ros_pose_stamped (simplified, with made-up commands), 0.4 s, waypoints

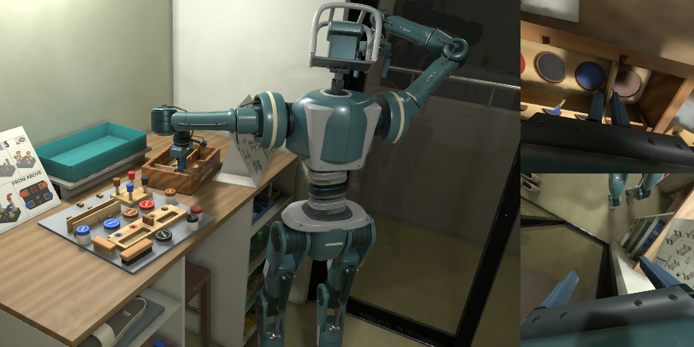R 319 -268 472, 0 0 -100, 0 100 0, 110. L 394 447 50, -1 0 -100, -86 51 1, 14. Base. Camera -1300 623 869, 87 -26 -43, -25 -97 7
right_pose: {position: {x: 0.3185, y: -0.2676, z: 0.4716}, orientation: {x: 0.000, y: 1.000, z: 0.001, w: 0.000}}
right_gripper: {position: 0.1100}
left_pose: {position: {x: 0.3943, y: 0.4475, z: 0.0500}, orientation: {x: 0.495, y: -0.869, z: -0.002, w: 0.003}}
left_gripper: {position: 0.0138}
base: {forward: 0.0000, left: 0.0000, turn_left: 0.000}

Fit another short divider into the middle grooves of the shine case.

right_pose: {position: {x: 0.3186, y: -0.2675, z: 0.4716}, orientation: {x: 0.000, y: 1.000, z: 0.001, w: 0.000}}
left_pose: {position: {x: 0.3881, y: 0.4555, z: 0.0898}, orientation: {x: 0.495, y: -0.869, z: -0.001, w: 0.001}}
base: {forward: -0.0006, left: 0.0002, turn_left: 0.000}
